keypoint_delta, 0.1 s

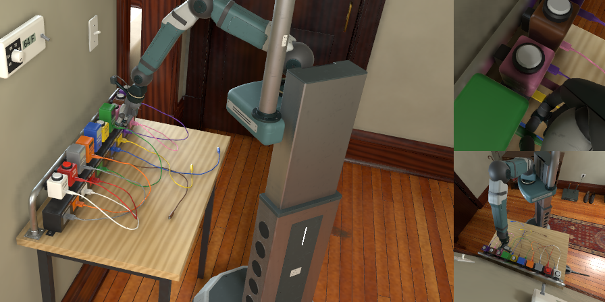R -284 1085 1724, -42 75 -52, 15 62 77, 2, tips 17 35 106, 18 59 109, 7 45 63. Base. Camera 1216, 6 55 83, 99 -11 0

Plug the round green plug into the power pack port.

R500500500498492489503510511t500490501i499511498m500499507 B500500500
